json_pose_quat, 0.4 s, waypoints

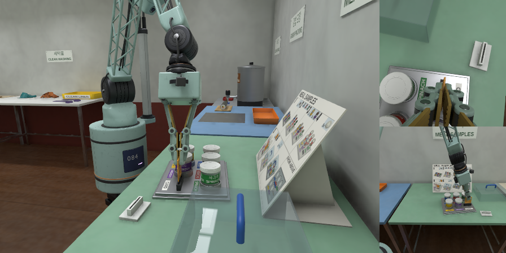R 699 -206 952, 22 -27 -94, -79 -62 0, 2. Base. Camera 1195 -665 1205, -68 69 -23, 72 70 -2
{"arm": {"position": [0.699, -0.206, 0.952], "rotation": [0.077, 0.886, -0.429, 0.159], "gripper": 0.002}, "base": [0.000, 0.000, 0.000]}

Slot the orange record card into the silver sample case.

{"arm": {"position": [0.700, -0.209, 0.947], "rotation": [0.061, 0.892, -0.428, 0.128], "gripper": 0.000}}
